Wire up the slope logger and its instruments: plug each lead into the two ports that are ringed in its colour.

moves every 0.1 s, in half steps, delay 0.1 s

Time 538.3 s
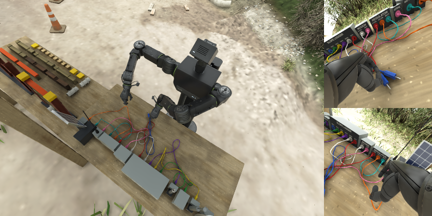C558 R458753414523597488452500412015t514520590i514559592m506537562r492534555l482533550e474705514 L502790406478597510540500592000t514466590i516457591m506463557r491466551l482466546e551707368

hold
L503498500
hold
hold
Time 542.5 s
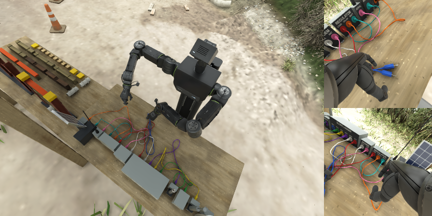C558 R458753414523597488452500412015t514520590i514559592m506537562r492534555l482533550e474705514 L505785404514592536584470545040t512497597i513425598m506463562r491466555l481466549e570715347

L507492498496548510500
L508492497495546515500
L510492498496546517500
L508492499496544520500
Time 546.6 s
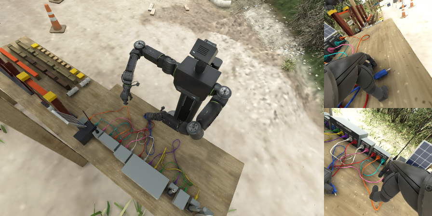C558 R458753414523597488452500412015t514520590i514559592m506537562r492534555l482533550e474705514 L501795407506597525598500479040t512497597i513425598m506463562r491466555l481466549e572719346

hold
L503500500t500497500i500503500l501501501
Lt501488499i501512499m500500498r500500498l501501500
L504502498t502478497i502522496m500500497l501500498
Lt502478496i502522495r500500497
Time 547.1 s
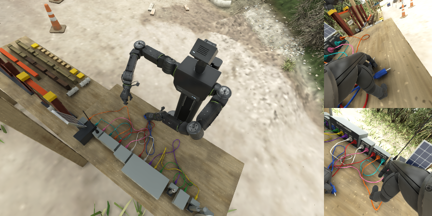C558 R458753414523597488452500412015t514520590i514559592m506537562r492534555l482533550e474705514 L502795407506597525598499479023t513485596i514437597m506463560r491466554l482467549e572719346

L504502498500500503500t502479493i503519492m500500497l501500498
L503502500t502485492i503512489r500500498l500500499
L504502501t501495495i501503493m500500499r500500499
L504502498500500500500t500501497i499498498m500500503r500500502l500500501
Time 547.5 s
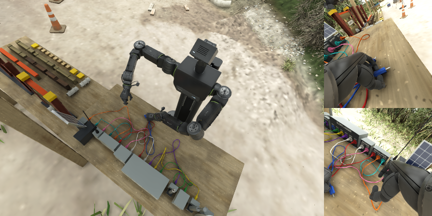C558 R458753414523597488452500412015t514520590i514559592m506537562r492534555l482533550e474705514 L502795406505597525598500479004t514472592i517449589m506463558r491466552l482467547e573720346

L504502498t499511499i498489502m500500504r500500502l500500502
Lt500507500i498494503m500500504l500500502
L503502500t499508501i498492502r500500502
Lt500501500i499499500l500500501
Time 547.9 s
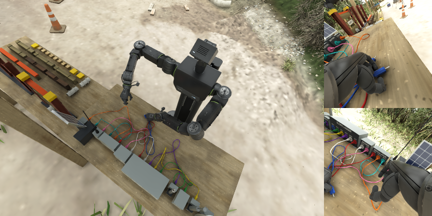C558 R458753414523597488452500412015t514520590i514559592m506537562r492534555l482533550e474705514 L502796406505597525598500479016t514481591i514441592m506463562r492467554l482467549e573720346

L503502500
L503502500i500502500
Lt501495500i501505500l501501501
hold
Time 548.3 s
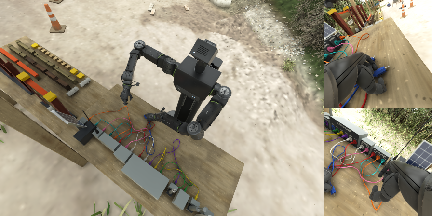C558 R458753414523597488452500412015t514520590i514559592m506537562r492534555l482533550e474705514 L502796406505597525598500479015t514480591i514442592m506463562r492467555l482467550e573720346

Li501505500
Li500505500
Lt500499500i500505500
Lt500498500i501505500
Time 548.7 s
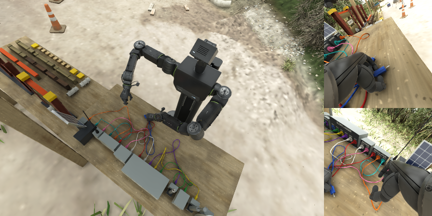C558 R458753414523597488452500412015t514520590i514559592m506537562r492534555l482533550e474705514 L502796406505597525598500479007t515476591i515448592m506463562r492467555l482468550e573720346

Lt500497500i501505500
Lt500497498i501504498
Lt501488493i502512492m500500498r500499498l500500498
Lt503479487i504518486m500500497r500500497
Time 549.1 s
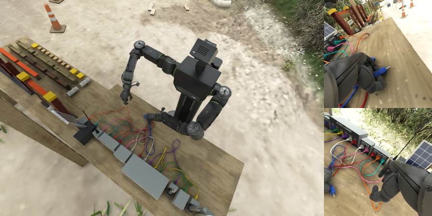C558 R458753414523597488452500412015t514520590i514559592m506537562r492534555l482533550e474705514 L502796406505597525598500479005t515474590i516451591m506463562r492466555l482468550e573720346

Lt503478486i504519485l501500498
L503500503t503477486i504520486m500500497r500500498l501500498
Lt503478487i504520487r500500498
Lm500500497r500500498l500500498
